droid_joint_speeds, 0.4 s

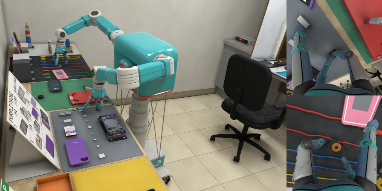R joints 70 105 -86 99 107 -63 43, 382 -560 36, 5 7 -100, 80 -60 0, 62, tips 0 -38 123, 92 0 112, 0 38 123, -92 0 112. L joints 92 47 -90 122 -93 73 3, 360 121 15, 1 0 -100, 0 -100 0, 7, tips 0 10 123, 88 0 116, 0 -11 123, -89 0 114. Torso joints 336. Base. Camera 833 1233 740, -50 -73 -46, -85 52 11

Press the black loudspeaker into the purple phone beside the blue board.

[0.00, 0.00, 0.00, 0.00, 0.00, 0.00, 0.00, 0.51, 0.000, 0.000, 0.000, 0.000, 0.000, 0.000, 0.000, 0.000, 0.000, 0.000, 0.000, 0.000, 0.04, 0.03, 0.04, 0.02, 0.06, 0.03, -0.01, 1.00, 0.000, 0.000, 0.000, -0.012, 0.000, 0.008, 0.000, 0.000, 0.000, 0.017, 0.000, 0.009, 0.000, 0.000, 0.000, 0.000]
